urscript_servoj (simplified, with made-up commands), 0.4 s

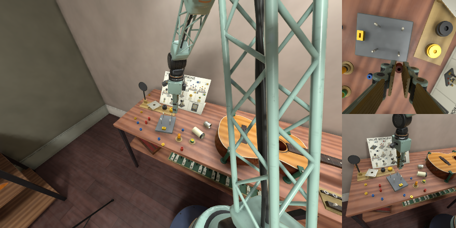R joints -10 29 112 0 39 -64, 705 120 119, 1 0 -100, 96 -27 1, 15. Torso joints 17. Base. Head -5 42. Camera 63 203 653, 74 -6 -67, -8 -100 0
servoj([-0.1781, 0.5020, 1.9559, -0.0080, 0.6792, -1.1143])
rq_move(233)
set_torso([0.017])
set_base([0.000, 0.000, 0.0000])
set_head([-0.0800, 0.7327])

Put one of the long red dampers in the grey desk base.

servoj([-0.2107, 0.5096, 1.9372, 0.0009, 0.6926, -1.0903])
rq_move(254)
set_base([0.000, 0.000, -0.0002])
